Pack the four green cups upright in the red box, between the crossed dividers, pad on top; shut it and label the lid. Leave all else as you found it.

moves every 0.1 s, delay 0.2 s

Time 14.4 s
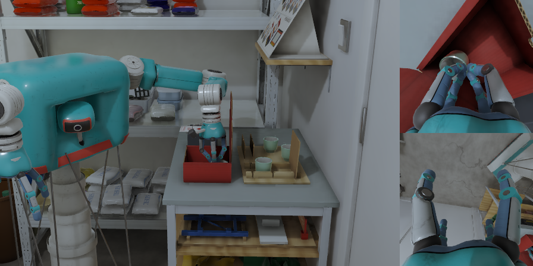C518 R402605461499600500558500581126t500427623i572500623m500572623r428500623e332567469 L508634600507600493400507501006t500511623i508500624m500491624r490500624e508586677

Lt500504499i506500499m500495499r495500499
L500498500t500505499i508500499m500494499r494500499
Lt500506500i509500500m500493500
Lt500502500i505500500m500496500r497500500
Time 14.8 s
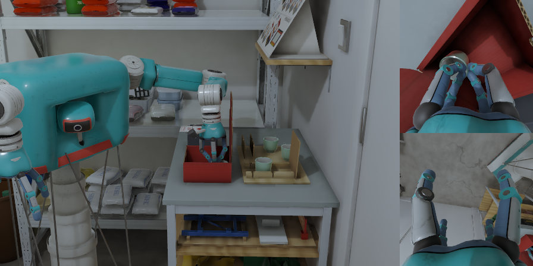C518 R402605461499600500558500581126t500427623i572500623m500572623r428500623e332567469 L508634600507600493400507501012t500514623i511500622m500488622r487500623e508586677

Lt500502501i504500501m500496501r497500501
L500498499
hold
L501498499t500501500
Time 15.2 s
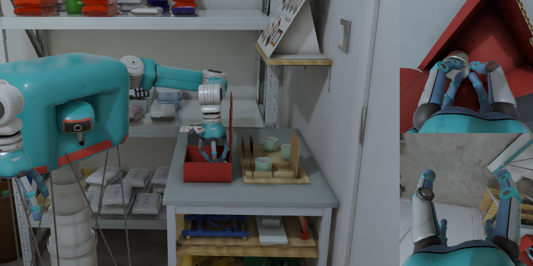C518 R402605461499600500558500581126t500427623i572500623m500572623r428500623e332567469 L508634600507599493400507501020t500517623i517500623m500483623r483500623e508586676

hold
hold
hold
hold
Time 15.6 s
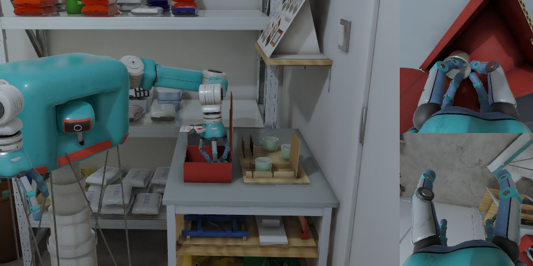C518 R402605461499600500558500581126t500427623i572500623m500572623r428500623e332567469 L509634600507600493400507501022t500518623i518500623m500483623r483500623e508585676

L499489500
L498480503500499500500
L492477516500495503500
L485480531500490507500r499500500
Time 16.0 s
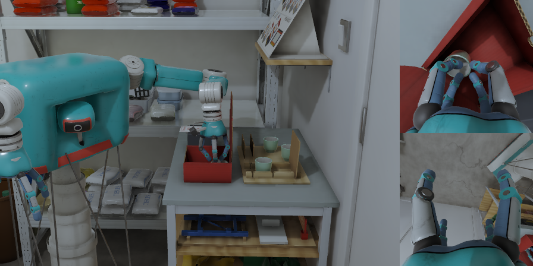C518 R402605461499600500558500581126t500427623i572500623m500572623r428500623e332567469 L509631600507600493400507501022t500518623i518500623m500482623r483500623e509585676

L481485544501485512500
L479489552502483515500
L482492556505484518500
L486494558507487520500t500501500i501500500m500499500r499500500
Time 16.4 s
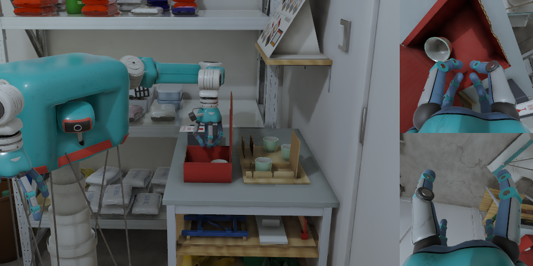C518 R402605461499600500558500581126t500427623i572500623m500572623r428500623e332567469 L501623617493600494402491481022t500518623i518500623m500482623r482500623e504576693

L493494558506491524500
L502494557504495526500
L520494551497499527500i501500500m500499500
L536495541488500524500
